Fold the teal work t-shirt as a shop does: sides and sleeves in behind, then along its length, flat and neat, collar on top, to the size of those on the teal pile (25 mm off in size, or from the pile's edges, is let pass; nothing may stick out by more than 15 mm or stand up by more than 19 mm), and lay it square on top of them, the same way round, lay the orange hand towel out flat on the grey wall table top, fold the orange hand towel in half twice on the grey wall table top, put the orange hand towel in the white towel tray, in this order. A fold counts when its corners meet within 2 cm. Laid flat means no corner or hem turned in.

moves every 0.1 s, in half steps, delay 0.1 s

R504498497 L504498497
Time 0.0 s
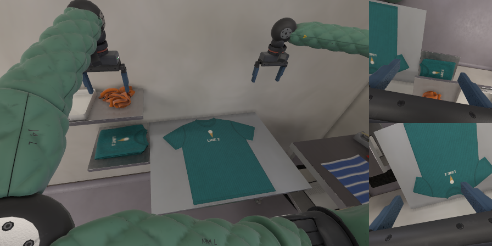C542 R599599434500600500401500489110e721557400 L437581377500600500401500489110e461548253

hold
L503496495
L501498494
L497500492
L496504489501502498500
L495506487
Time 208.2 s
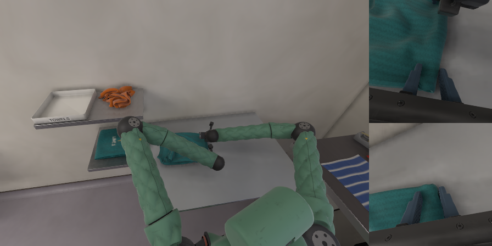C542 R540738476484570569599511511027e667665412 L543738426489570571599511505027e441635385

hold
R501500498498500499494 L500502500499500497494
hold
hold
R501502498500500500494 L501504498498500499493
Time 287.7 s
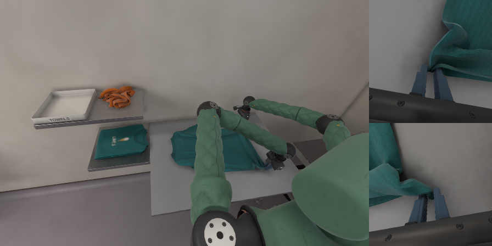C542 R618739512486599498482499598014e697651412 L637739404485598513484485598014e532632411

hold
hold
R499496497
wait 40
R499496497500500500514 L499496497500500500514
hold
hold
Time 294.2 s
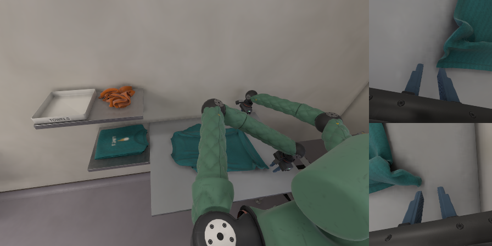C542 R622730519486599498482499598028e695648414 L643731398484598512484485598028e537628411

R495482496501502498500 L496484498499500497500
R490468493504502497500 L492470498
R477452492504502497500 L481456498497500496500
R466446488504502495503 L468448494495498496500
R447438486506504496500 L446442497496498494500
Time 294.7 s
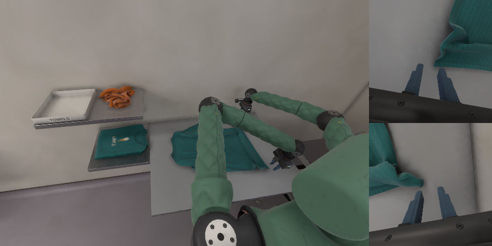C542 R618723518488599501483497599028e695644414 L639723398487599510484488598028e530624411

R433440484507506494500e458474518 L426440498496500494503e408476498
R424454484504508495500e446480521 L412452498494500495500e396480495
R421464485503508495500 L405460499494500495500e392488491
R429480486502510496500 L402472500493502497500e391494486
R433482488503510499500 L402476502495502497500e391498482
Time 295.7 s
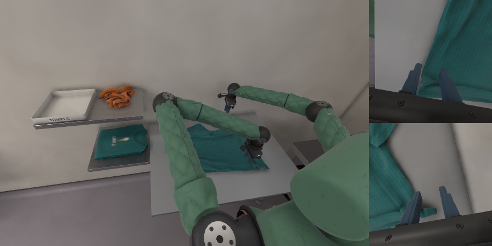C542 R582710512494600507498493600034e676635421 L591708399495600502485497599034e474615401

R433492488503508499500 L397490498
R431494487501508498500 L398494496496502498500
R431494487501508498503 L399496494
R425498485501508498500 L397498493499500497503e394510434
R429500486503508499504 L401500493499502497500e405508433
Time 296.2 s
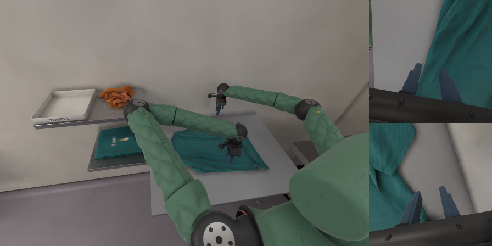C542 R564709510496600508505492600037e662634423 L564707399497600500486500599034e446615386

R429502486503506499500 L401502493e407512430
R429504486503506499500 L400506492500502500500e413516426
R429506486501508498500 L401508493501502498500e418516421
R431510487501508498500 L405510490
R439510489503506499500 L418510492500502500500
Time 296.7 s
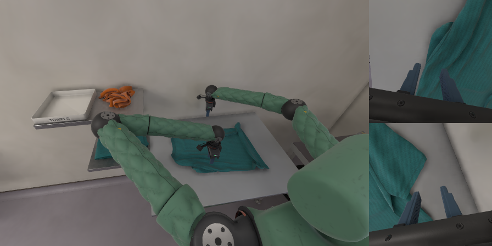C542 R544712507498600509512491599038e645636425 L537709397499600500488500599037e422617364

R451508490502506501503 L435510493500502500503
R466508493 L452508493
R475506493500502500500 L468506494
R489500495 L484502497
R499498497
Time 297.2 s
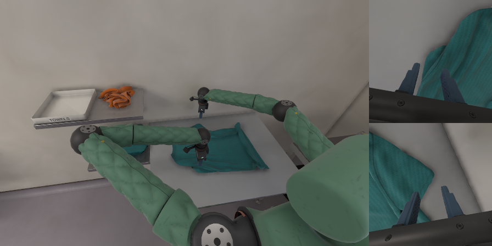C542 R535714505499599510515490598041e637638424 L524712396500600500489500599040e412621353

hold
L504496497
hold
hold
hold
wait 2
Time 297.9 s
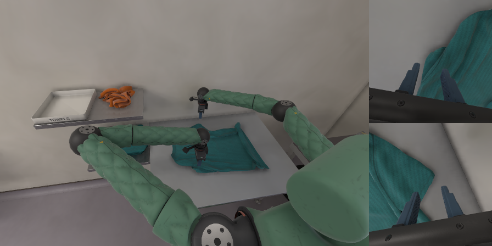C542 R535714505499599510515490598041e637638424 L524712396500600500489500599040e412621353

hold
R505496498 L505498498
R507496499 L507498499e503498508
hold
hold
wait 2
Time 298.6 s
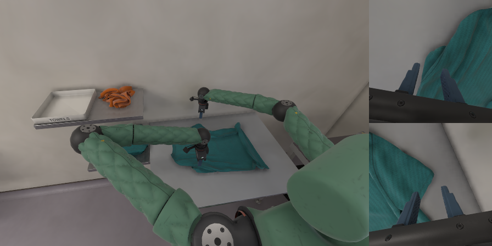C542 R536714506499599510515490598041e637638424 L525712396500600500489500599040e413620354

R501502498 L504504497500502500500
R500510500498498499500 L507512499500504500500
R498520499496494500500 L509524500500508500500
R496526500496492500500 L510532502500510500497
R495536502496492500500 L511542501500512500500
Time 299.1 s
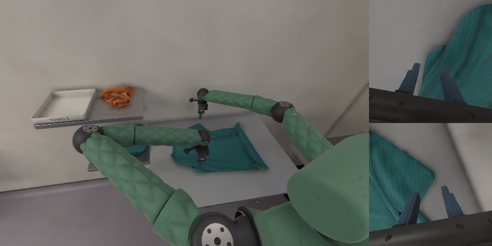C542 R535718506499600508511493599041e635640424 L526717397500600500494500600038e414622356

R495542502494490499500 L513550502500514500500
R496546500492486498500 L511554501502518501500e515526525
R496546498492486498500 L511554501502518501500e517524526
R499546497495490497500 L507552499500514500500
R502546496496494498500 L505552498500510500500
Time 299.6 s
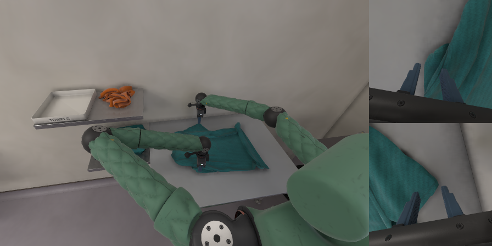C542 R533731507500600501501499600041e627649423 L528731397500600500508500600037e418629361

R502544496498496499500 L503546499
R504538497 L502538496
R504524497 L501526498
R502518496 L502518496
R501506498 L503508499
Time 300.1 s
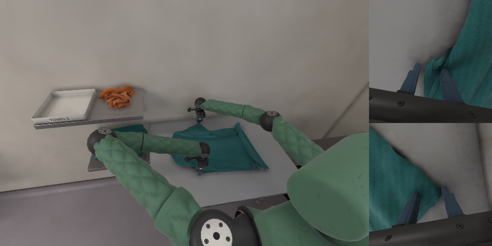C542 R533741507500600500499500600041e624654422 L528740397500600500510500599037e419634363

hold
R503498499
hold
hold
R504496497500500500496 L502506496497500501495
hold
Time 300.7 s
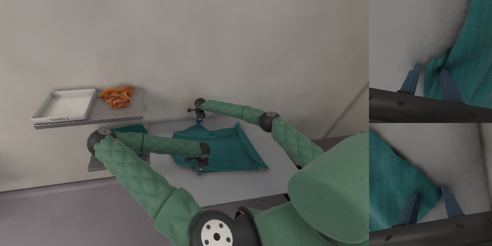C542 R533741507500600500499500600041e623655422 L528740398500600501510499599037e419634363

hold
L502506496
hold
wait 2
R501498498
R501498498500500500494 L502506496496500498496
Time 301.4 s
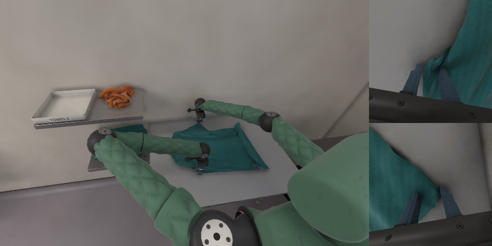C542 R533741507500600500499500600037e623655422 L528740398500600501510499599032e419634363

hold
L500506496497500501500
L501506494497500501497
hold
hold
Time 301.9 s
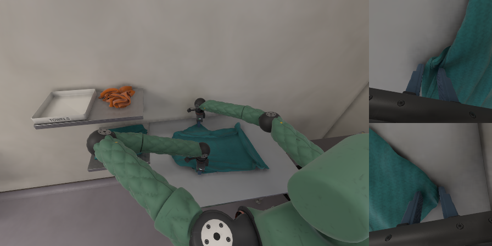C542 R533741507501600500499500600031e623655422 L528740398501600502510498599026e418634362

R504496497502500501495 L502504496497500501497
hold
hold
L501504494497500501497
R502498496500500500495 L500504496497500501495
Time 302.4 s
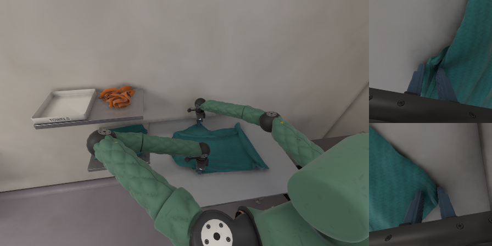C542 R533741507500600500499500600026e624655422 L528740398500600502510498599021e418634362

hold
hold
L500504496497498501497
R501496498500500500495 L500504496497498501494
hold
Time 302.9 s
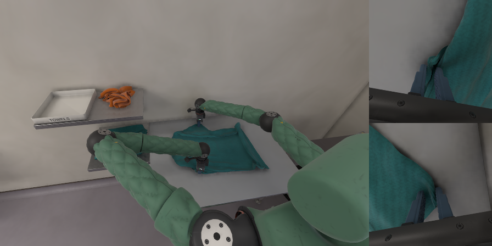C542 R533741507500600500499500600016e623655422 L528740398500600501510499600014e418634362

L502504496497500501500
R504498497 Le506502510
hold
hold
hold
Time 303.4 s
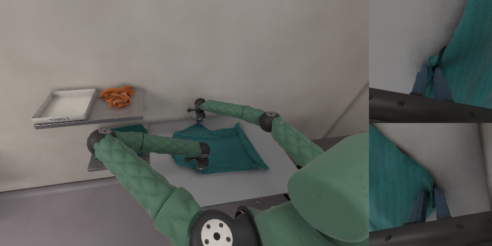C542 R533741507500600500499500600016e623655422 L528740398500600501510499599014e419634363

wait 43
R504496497500500500494 L500502496497500501496
hold
hold
L502502496
R501498498502500501497 L502502496500500500497
L502502496500500500497
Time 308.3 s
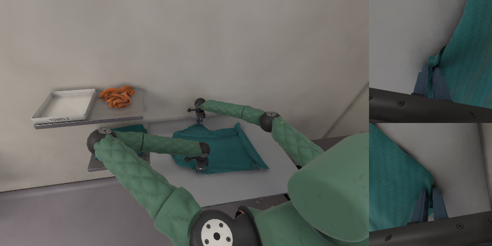C542 R533741507500600500499500600005e624655422 L528740398500600500510500599006e419634363

hold
hold
R502498496500500500495
hold
L502500496
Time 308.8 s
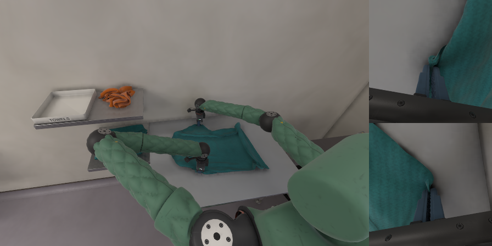C542 R533741507500600500499500600004e623655422 L528740398500600501510499599006e418634363

hold
hold
R504496497
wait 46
R499490497502498501500 L502496492496498500500
R496482498504496502500 L502492486493498501500
R495470497506496501500 L504486478489498499495
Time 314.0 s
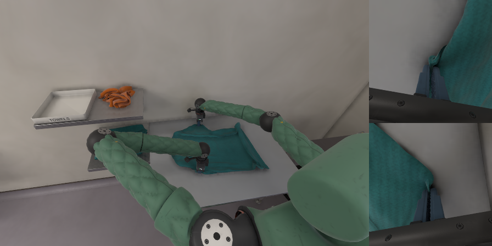C542 R533740507500600501498499600004e624654422 L528739397500600499509501600006e418634362

R493462497509494500500 L507480472487496498500
R488452497511492501500 L505472465483496499500
R483446499511490501500 L506468459482496500500
R480442500509486500500 L507466457482496500500e502488501
R477446498507484499500 L508468460485496499500e502486501
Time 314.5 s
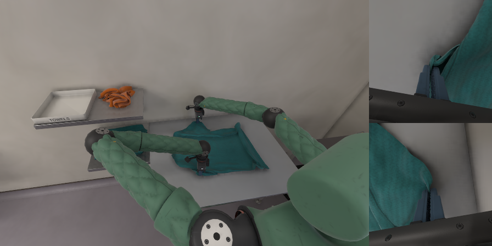C542 R529730507499600509491491599004e626646423 L529734388501599486506514599003e417631361

R477446498507484499500 L508466460485494499500e497490496
R475448497507484499500 L509466458485494499500
R475448497507484499500 L511466459487496500500
R470446497507484499500 L510464460487496500500
R470448497507484499500 L511464459487496500500
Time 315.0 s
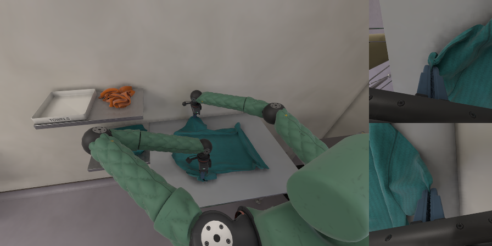C542 R522716507499599515477485596004e623639423 L531725378502596474502526596003e416628360

R470450497507486499500 L510466460487496500500
R474454499505488498500 L509468467489496499500
R478466499504490500500 L509474471491496500500
R483474499504492500500 L508482477493498501500
R489478499503494499500 L507486486494498499500
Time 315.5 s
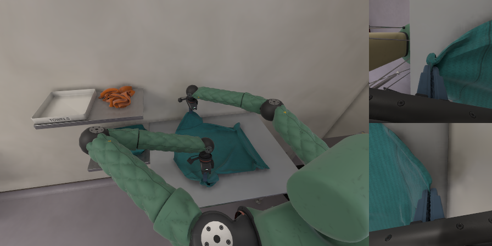C542 R514706507498598520466481592004e618634422 L533718370504594465499535594003e416627359

L504490491
hold
hold
R502496496
hold
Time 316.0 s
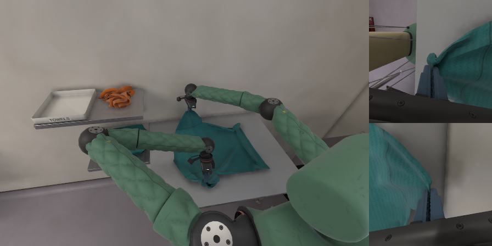C542 R513704507498598520464480591004e617633422 L533717368504593463498537593003e415627358

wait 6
R502496496
R499496497 L500500496e504498502
R495498497 L497504492498502499500e499504497
R489498495 L494506488496504498500
R485500495 L492508485496504498500
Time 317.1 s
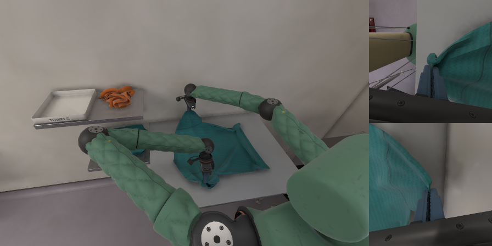C542 R511705507498598520464481591004e616634422 L532718367505592462500538592003e415627358

R480500495502498501500 L491510482496504498500
R478502496 L488514479495506497500
R478502496 L488516479495506497500
R476502495 L486516478495504497500
R479500497 L489512481495504497500
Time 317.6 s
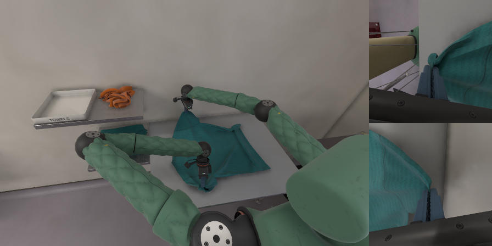C542 R505706506498598521463480591004e609635420 L528722363505590458505542591003e412630354

R484498497 L492508485495504497500
R490498498 L494506488496504500500
R493500497 L496504489
R499498497
hold
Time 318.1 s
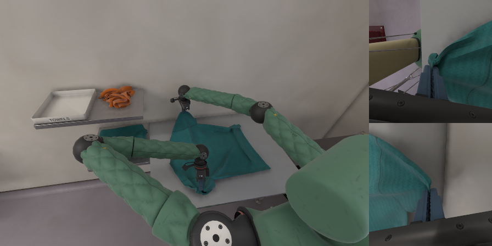C542 R501707506498598521463480591004e605636419 L526724360505589455507545589003e411632352

L503498499
hold
hold
hold
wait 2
R503494495 L501488503502500501500
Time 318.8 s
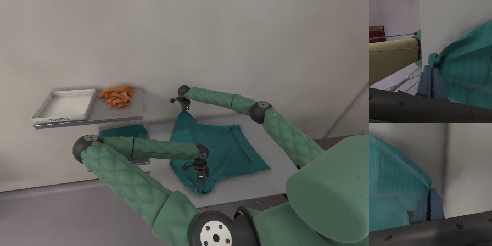C542 R501707506498598521463480591004e605636419 L526724360505589455507545589003e411632352

L501480507504498500500
R502492492 L499470515508498502500e496478494
R502492490 L497462521510496502500
R501488489 L496450531512494503500
R502490487 L495446539514494504500
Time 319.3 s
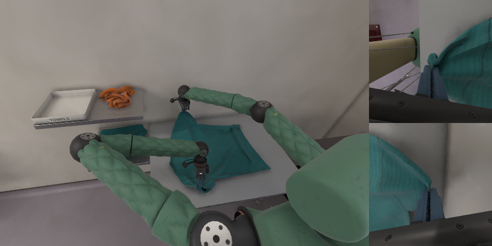C542 R501706505498598521464480591004e606635419 L525718364505592461504539592003e409626350

R500488487 L492444545515494505500
R502488487 L492448549517492506500
R500486487 L490452553517490506500e501470494
R500488487 L489454557514490507500
R500488487 L488458558515488505500
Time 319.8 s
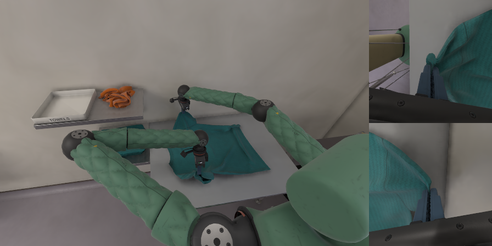C542 R501704502498598521463480591004e607633420 L523704378503597474496526597003e409618347

R501490485 L488464563515488505500
R501486485 L487468565514488504500
R501486485 L489472566509488504500e507488508
R502488486 L487478565507490503500e510488511
R502488486 L488480567507490503500e509492513
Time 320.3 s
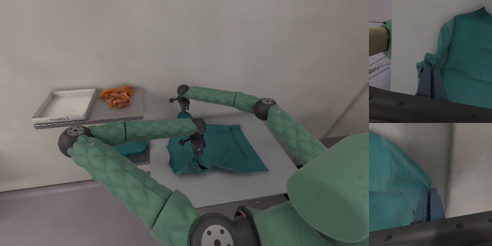C542 R500702499498598521463480591004e609632420 L519697395502599485485515598003e410613347

R502488490 L487486569508488502500e512500517
R501494494 L486496567507488503500e511504519
R500494496 L486512562504488502500e515512525
L489524561502488501500e519518531
L491534557501488503500e518520533
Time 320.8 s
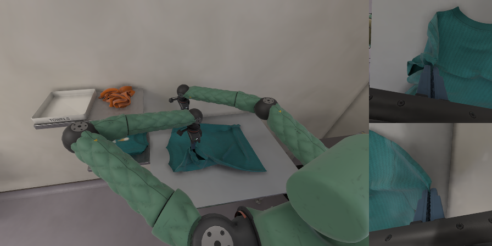C542 R500700498498598521463480591004e610631420 L515697412501599489475511596003e412613351

L490540553501488503500e520522534
L489542550502488501500e519524531
L490542549502488501500
L490544549499488502500
L490546549497490501500
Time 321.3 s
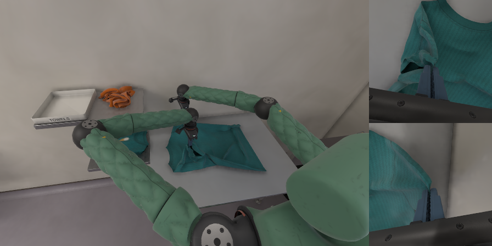C542 R500700498498598521463480591004e610630420 L512708427501599489465511593003e417618358

L491548547497490501500
L493548543499490502500e529526538
R504496497 L492550540499490502500
L493550539499490502500
L494546531
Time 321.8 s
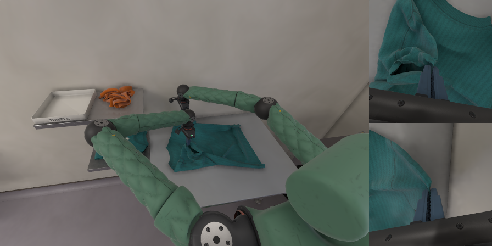C542 R500701498498598521463480591004e610631420 L509722439502599486456513589003e422624366

L495538524500496500500
L499530517502496501500
L499520511
L501510503
hold
